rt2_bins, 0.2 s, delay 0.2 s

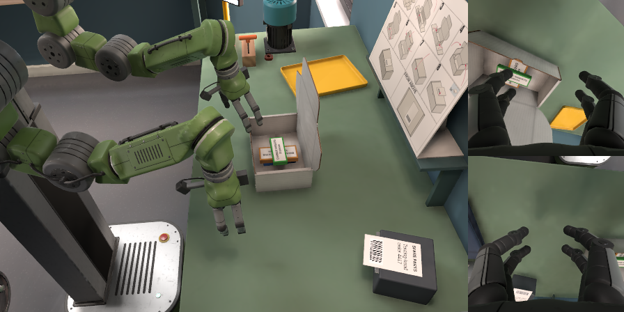R 478 -274 948, 8 0 -100, -8 100 0, 55, tips 18 -35 147, 18 36 146, -18 35 147, -18 -36 147. L 523 62 962, 18 10 -98, -44 90 1, 106, tips 18 61 146, 18 -62 147, -18 -61 147, -18 62 147. Base. Camera 518 -753 1633, -3 70 -72, 100 -4 -8

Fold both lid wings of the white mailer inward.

0 151 148 144 128 123 169 185 128 134 128 128 123 128 128 122 128 128 134 128 144 141 142 130 130 67 100 128 127 128 128 134 128 128 135 128 128 122 128 128 128 128
